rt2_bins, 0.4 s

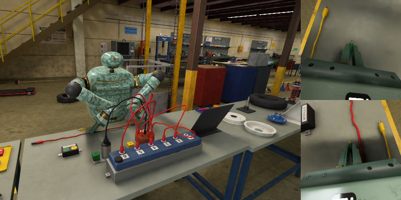R 367 -227 28, 2 -68 -73, -100 -1 -2, 10. L 364 211 27, -1 68 -73, 100 1 0, 9. Base. Camera 1491 -455 627, -81 49 -31, 50 86 6

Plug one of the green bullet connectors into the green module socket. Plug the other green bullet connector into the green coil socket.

0 127 130 169 170 127 105 254 128 126 168 87 127 150 254 128 128 128
